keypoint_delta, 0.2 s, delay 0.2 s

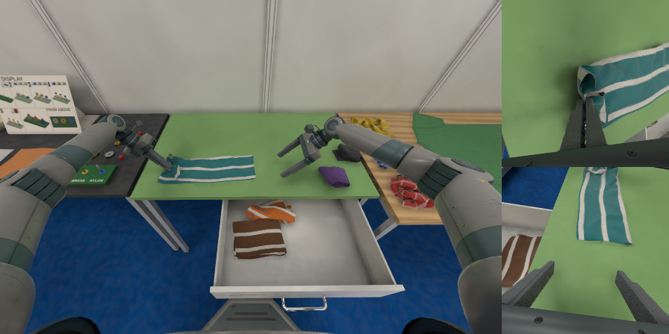R 139 602 553, -67 74 -1, -1 0 100, 110. L -386 635 572, 50 87 1, 87 -50 0, 3. Base. Head 0 48. Camera 1468, 0 75 67, 100 0 0

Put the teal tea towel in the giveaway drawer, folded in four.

R500500500500500500500500500 L492511501512491499501500499 B500500500
